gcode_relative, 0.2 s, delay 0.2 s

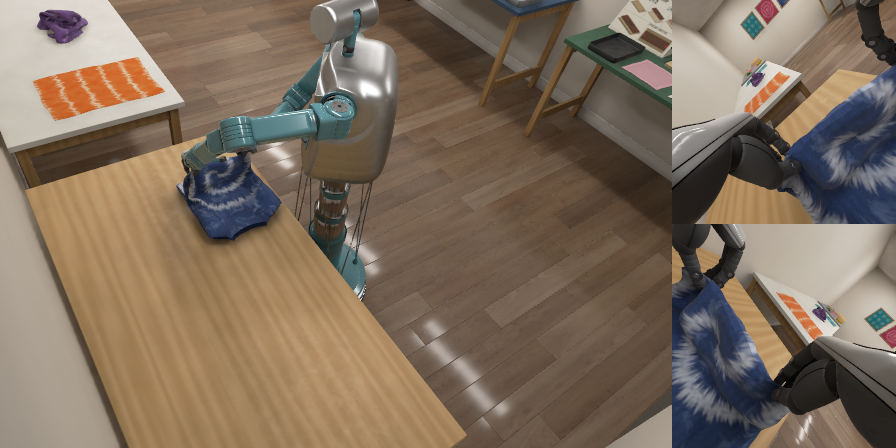R 377 19 168, 9 -6 -99, 86 -50 11, 1, tips 14 41 123, 20 56 125, 3 57 125. L 529 160 168, 7 -8 -99, -64 76 -10, 0, tips 22 -42 123, 23 -58 125, 3 -54 124. Base. Camera 35 1504 1504, -3 -67 -75, -99 -9 12

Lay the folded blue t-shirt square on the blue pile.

T1 G91 G1 X0.0 Y0.0 Z-17.2 A0.0 B0.0 C0.0 S0.0
T2 G91 G1 X0.5 Y0.5 Z-16.9
